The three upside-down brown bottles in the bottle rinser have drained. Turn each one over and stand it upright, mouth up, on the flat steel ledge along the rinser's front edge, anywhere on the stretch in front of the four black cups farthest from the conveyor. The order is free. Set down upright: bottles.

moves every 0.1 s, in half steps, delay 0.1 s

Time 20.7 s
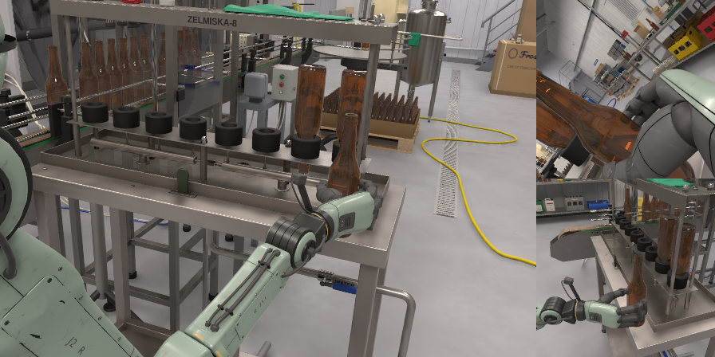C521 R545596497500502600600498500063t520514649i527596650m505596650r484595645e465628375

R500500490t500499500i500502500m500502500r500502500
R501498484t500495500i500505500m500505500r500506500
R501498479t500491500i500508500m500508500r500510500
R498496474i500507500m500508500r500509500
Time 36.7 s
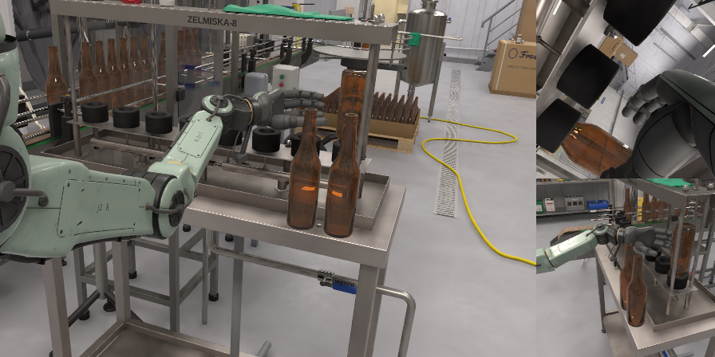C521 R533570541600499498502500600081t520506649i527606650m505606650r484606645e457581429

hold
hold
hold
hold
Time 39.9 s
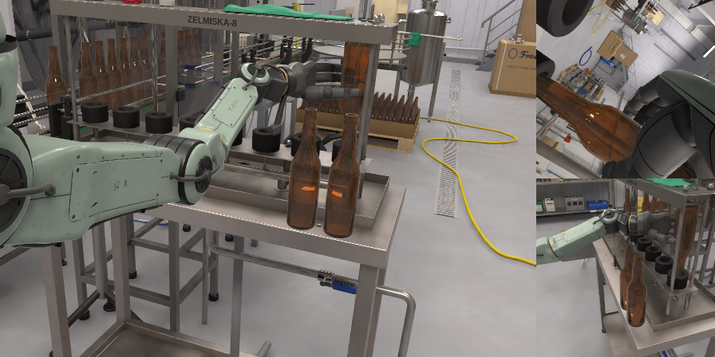C521 R551552541600500499501501600061t521515649i528595650m505595650r484593646e467567432

R500468497
R500480500
R500490500
hold
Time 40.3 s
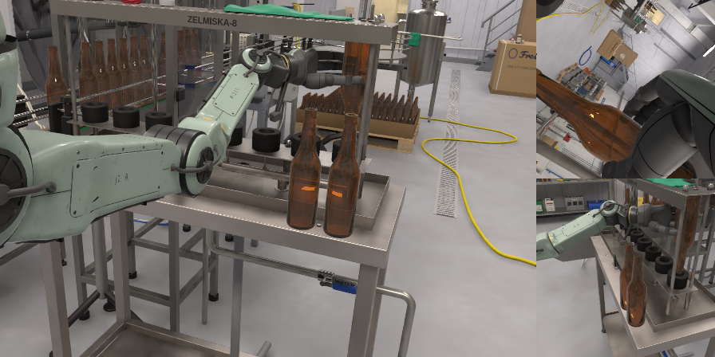C521 R551545541600500498502501600061t521515649i528595650m505595650r483593646e467564433

hold
hold
hold
hold
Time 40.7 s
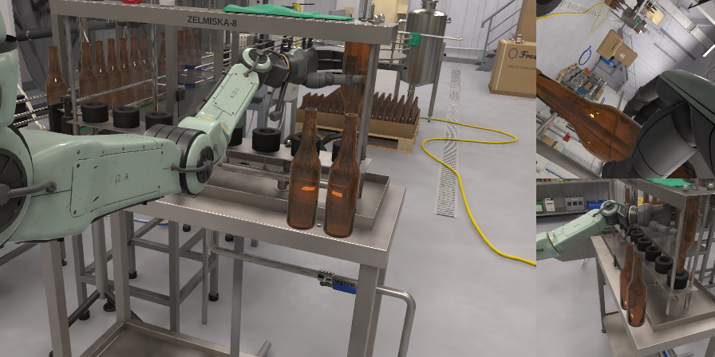C521 R551545541600500498502501600061t521515649i528595650m505595650r483593646e467564433

R499496498
R498496497
hold
Rt498521497r501496499
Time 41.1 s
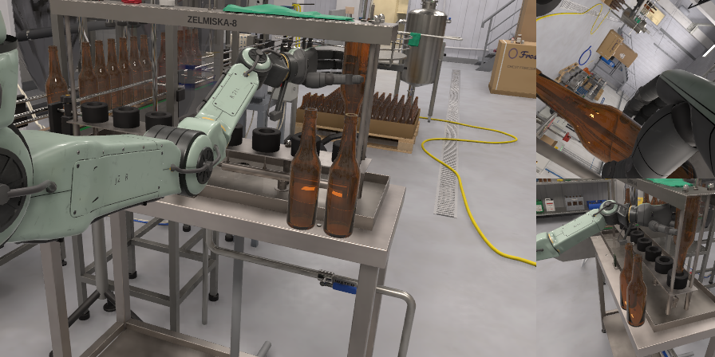C521 R550545541600500498502501600061t521515649i528595650m505595650r483593646e467564433

hold
hold
R491496492492500503500
R479496483485500507500
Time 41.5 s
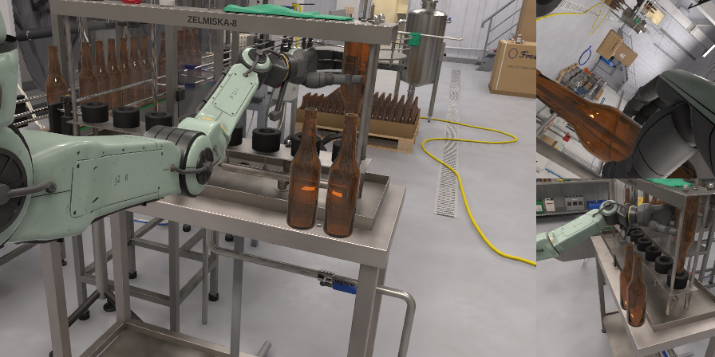C521 R550545541600500498502501600061t521515649i528595650m505595650r484593645e467564433

R473498481482500506500
R473500481482500506500
R475500484485502507500
R475502487488502504500
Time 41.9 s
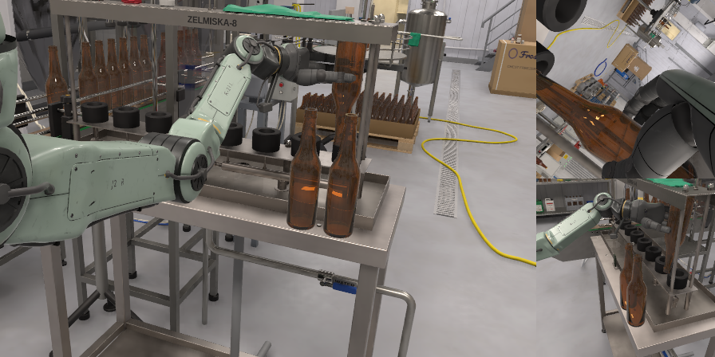C521 R545545537600504499501513599061t521515649i528595650m505595650r484593645e465567433

R471512492490500503500
R468524497491500504500
R464536499494502502500
R459542496498502501500
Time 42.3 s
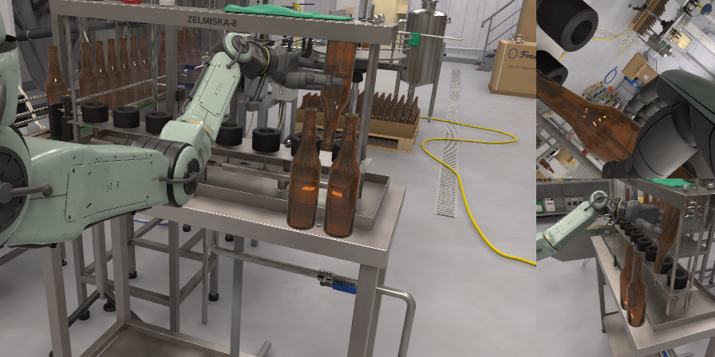C521 R538549536600508498500522597061t521515649i528595650m505595650r484593645e462569433

R450540488512504509500
R447530477524508515500
R443522475531508517500
R443518475533508517500
